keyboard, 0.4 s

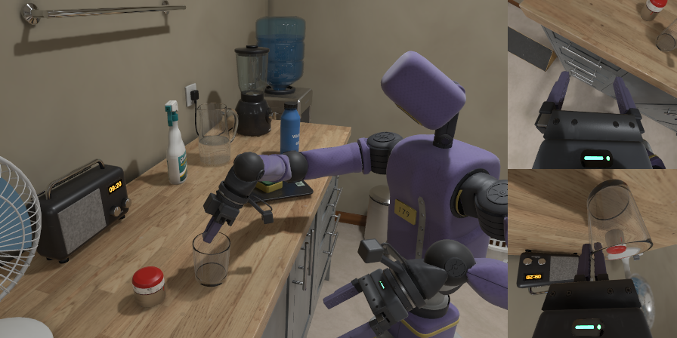R -103 476 720, -51 85 -14, 27 0 -96, 6. L 122 440 438, -84 54 -5, -6 0 100, 68. Camera 1475, 0 40 91, 100 1 0

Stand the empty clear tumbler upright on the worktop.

R> f3 z20
